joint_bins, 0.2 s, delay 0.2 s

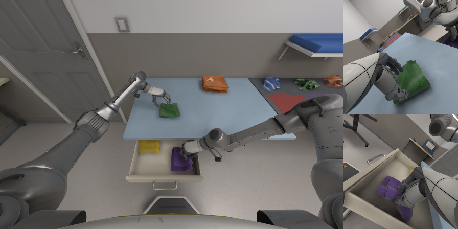R joints 66 55 -118 113 -32 0 83, 397 -87 717, 0 13 -99, 0 99 13, 6, tips 15 33 136, 26 53 135, 7 55 137, -12 53 132. L joints 53 24 -31 68 87 -77 -58, 721 64 830, 0 -20 -98, 0 98 -20, 57, tips 13 -15 134, 25 -88 135, 6 -87 135, -11 -88 131. Torso joints 686. Base. Head 0 48. Camera 135 -1 1383, 67 0 -75, 0 -100 0

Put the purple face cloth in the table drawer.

140 120 114 129 132 119 134 0 128 128 128 128 128 128 128 128 128 128 128 128 128 128 128 128 128 128 128 140 128 128 128 128 128 128 128 128 128 128 128 128 128 128 128 128 128 128
